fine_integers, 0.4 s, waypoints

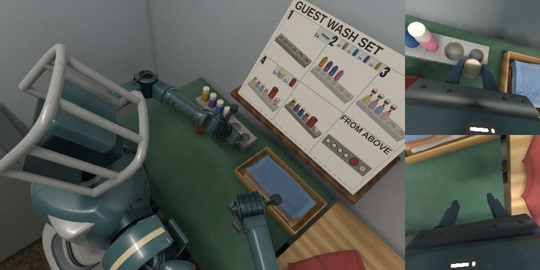R 328 -274 122, 17 0 -99, 0 -100 0, 64. L 560 15 74, 65 0 -76, 0 -100 0, 41. Base. Camera 41 -383 939, 38 45 -81, 79 -61 4
32801,-27446,12154,-31269,-16,-2643,6427,55988,1532,7358,29482,0,10790,4107,0,0,0

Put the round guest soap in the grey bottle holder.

32795,-27448,12155,-31265,-16,-2642,6427,59207,606,7169,29439,-8,10833,3664,0,8,0
